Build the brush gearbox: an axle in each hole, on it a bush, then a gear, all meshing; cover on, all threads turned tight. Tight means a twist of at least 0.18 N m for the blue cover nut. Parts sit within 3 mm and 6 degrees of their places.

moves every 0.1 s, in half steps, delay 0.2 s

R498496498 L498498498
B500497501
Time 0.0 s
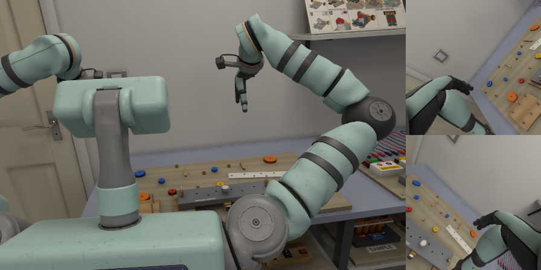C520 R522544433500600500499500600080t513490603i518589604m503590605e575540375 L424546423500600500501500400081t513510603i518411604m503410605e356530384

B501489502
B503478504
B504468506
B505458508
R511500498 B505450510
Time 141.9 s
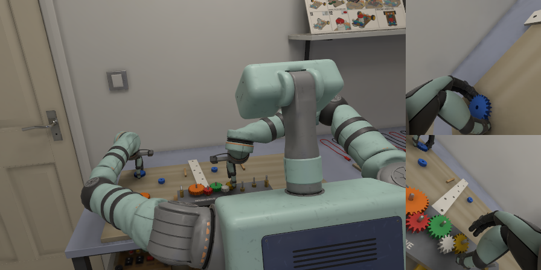C520 R517611449500600500499500600045t513511605i520568605m506568606e589554439 L425628500500600500514500401044t513491604i520435606m505433605e424591403

R605460518500494500500 L517460489t501487499i499505499m500506499
R605464516500494500500 L545452473502502500500
R603466516 L573456456500504500500t501488499i500507499m500506499
R603466518500496498500 L588464451
R605466518498494498500 L593472448500504500500t500489499i499507499
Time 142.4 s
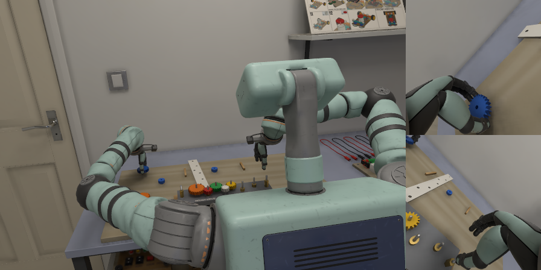C520 R544600455499600500494500600046t513510605i520569605m506569606e617550435 L432621497500600501513501401041t513488604i520435605m505435605e423588401

R605470518498494500500 L595476446
R601474517500496500500 L595476446498504498500
R577488512 L597476447498504498500
R549504508500498498500 L595476446498504500500
R522504505 L593478448498504500500
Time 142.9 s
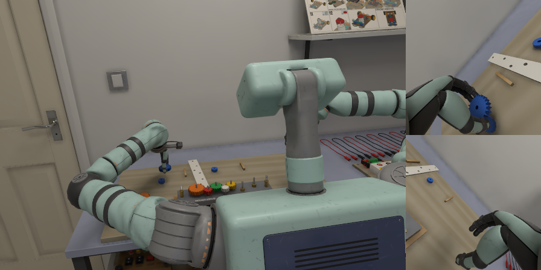C520 R571592460499600500489500599046t513510605i520569605m506569606e645551419 L457614483500600501510501400041t512489605i520436605m505436605e419585398

R506500499 L593478448
R500498498 L593478446498504498500
L593476446
L595476446500504500500
L595476446500504500500
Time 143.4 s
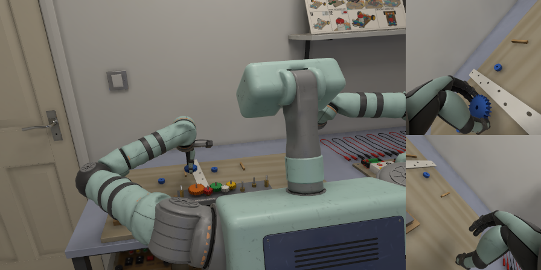C520 R575594462500600500488500599046t513510605i520569605m506569606e650553415 L483609470500600501507501400041t512489605i520436605m505436605e423580403

L593476448498504500500
L591478448498504500500
L591482446498504500500
L586490449
L561506464500502498500
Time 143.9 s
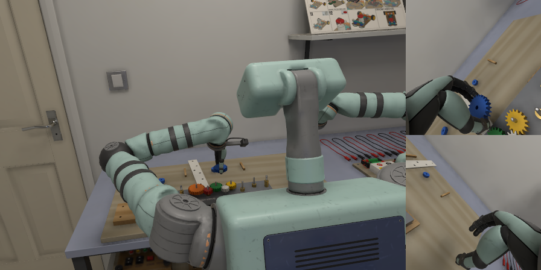C520 R575594462500600500488500599046t513510605i520569605m506569606e650553415 L509604456499600500503500400041t512489605i520436605m505436605e436571414

L533520480500502498500
L510516492
hold
hold
hold
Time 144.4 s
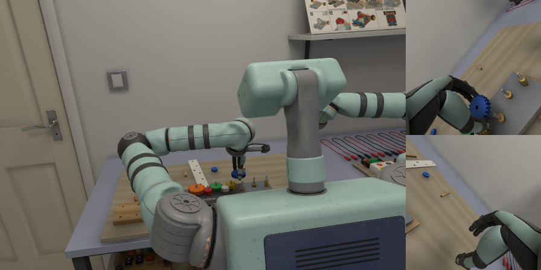C520 R576594462500600500488500599046t513510605i520569605m506569606e650553415 L521607450500600500502500400041t512489605i520436605m505436605e447567420

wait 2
R496498497
R495498497 L496498497
R496496497
L498496498
hold
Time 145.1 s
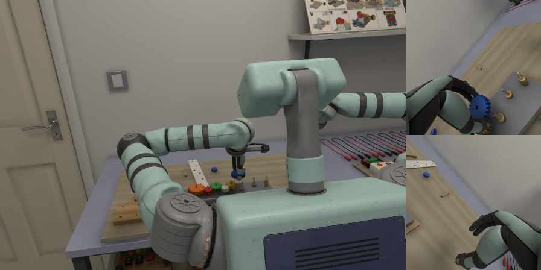C520 R575594461500600500488500599046t513510605i520569605m506569606e650553415 L521607450500600500502500400041t512489605i520436605m505436605e446568420

hold
L506500491
L512504484
L512504480
L512504482
L507504487
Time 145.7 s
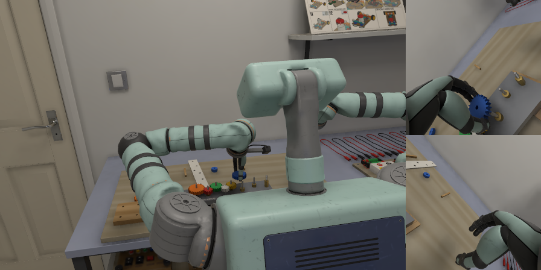C520 R575594461500600500488500599046t513510605i520569605m506569606e650552415 L522607449500600500502500400041t512489605i520436605m505436605e447567420

L501504494
L500506498
L500508498
L498506498
hold
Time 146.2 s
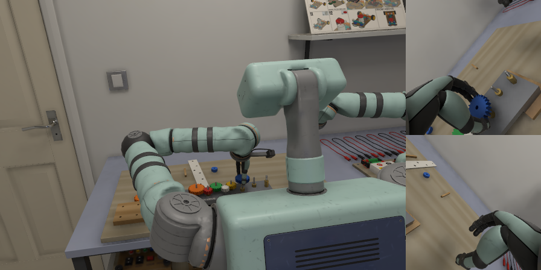C520 R575594461500600500488500599046t513510605i520569605m506569606e650552415 L524609446500600500502500400041t512489605i520436605m505436605e449567421

hold
Lt502488498i499506499
L499498496
L499506496
L499516496t501491499i500504499m500504499
